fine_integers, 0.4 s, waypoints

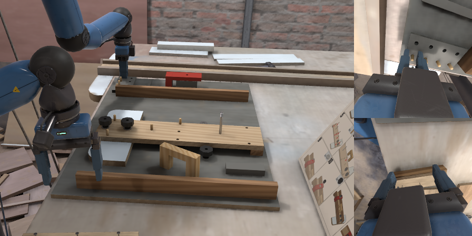R 321 -160 948, 6 1 -100, 95 31 6, 90. L 136 651 841, 0 0 -100, 23 -97 0, 20. Base. Camera 654 -749 1411, -19 87 -46, 98 22 2
32054,-16010,94757,18210,25103,683,9034,13626,65084,84087,-31165,-3688,-15,1965,0,0,0

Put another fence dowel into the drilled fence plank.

32047,-16005,94761,18211,25102,683,9034,13648,65087,84089,-31161,-3693,-13,301,-5,17,0
